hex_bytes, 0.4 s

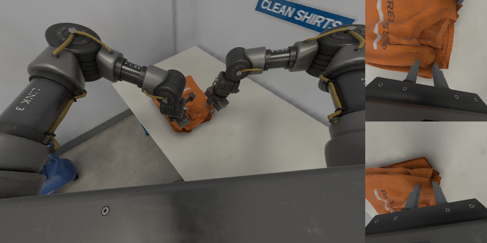R 144 539 425, -12 97 19, 52 22 -82, 32. L -6 533 352, 13 92 37, 52 26 -82, 33. Base. Head -5 58. Camera 645, 0 85 53, 100 0 0

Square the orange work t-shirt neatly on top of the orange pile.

8038288AA7F97FC803B4C7C58348B0800800800B3B800800800800800
